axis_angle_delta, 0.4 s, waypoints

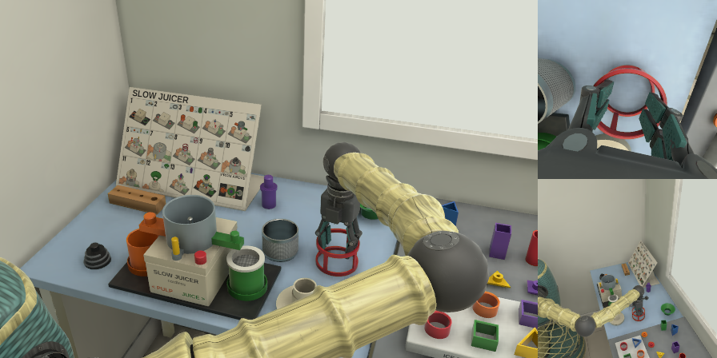R 791 -389 59, -1 0 -100, -18 -98 1, 58. Base. Camera -293 -594 926, 80 28 -53, 32 -95 -1

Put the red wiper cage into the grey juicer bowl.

position: -1.4 2.8 6.5; rotation: 0.19 -0.97 -0.17 0.2; gripper: 6.0
base: 0.0 0.0 0.0
